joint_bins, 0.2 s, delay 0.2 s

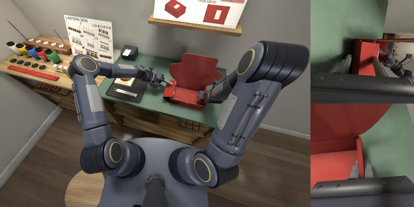R joints -17 39 -37 121 -9 -15 10, 501 -295 24, 58 -11 -81, -20 -98 0, 9. L joints 12 61 26 84 26 40 -25, 544 -41 59, 1 -86 -52, -9 -52 85, 56. Torso joints 495. Base. Head 5 60. Camera 39 6 672, 50 4 -87, 9 -100 0

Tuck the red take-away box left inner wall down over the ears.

128 128 128 128 128 128 128 16 81 117 92 129 109 119 167 130 128 128 128 128 128 128
